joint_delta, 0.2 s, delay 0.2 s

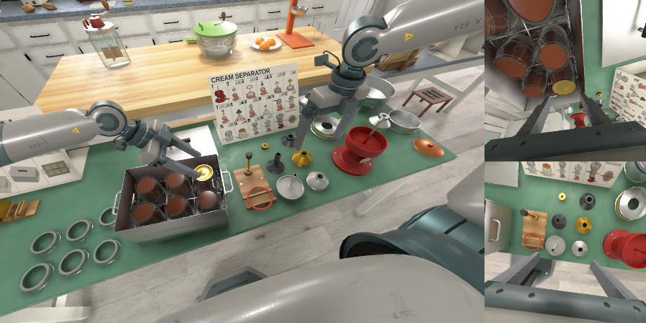R joints -26 124 21 133 -72 63 -127, 421 -364 260, 0 0 -100, 0 -100 0, 128. L joints 84 38 -93 114 -78 52 -32, 511 4 178, -12 -61 -79, 98 -19 0, 73. Torso joints 696. Base. Camera 126 -25 653, 58 -19 -79, -32 -95 0

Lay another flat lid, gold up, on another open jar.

L596562462479517680479500 B500500500
